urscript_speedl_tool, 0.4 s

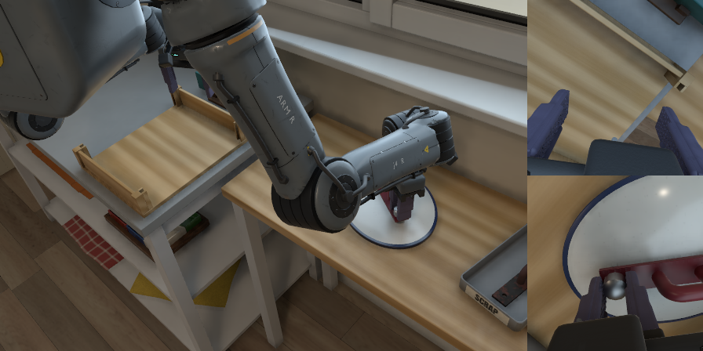R 178 809 727, 0 100 0, -24 0 97, 24. L -269 661 1048, 0 100 0, 93 0 -37, 94. Base. Camera 1643, -9 68 73, 99 14 0

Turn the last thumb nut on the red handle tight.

speedl(in_tool([-0.001, 0.001, 0.001, 0.00, -0.01, 1.34]), a=5) # right
rq_move(255) # right
speedl(in_tool([0.000, 0.000, 0.000, 0.00, 0.00, 0.00]), a=5) # left
rq_move(0) # left
set_base([0.000, 0.000, 0.000])
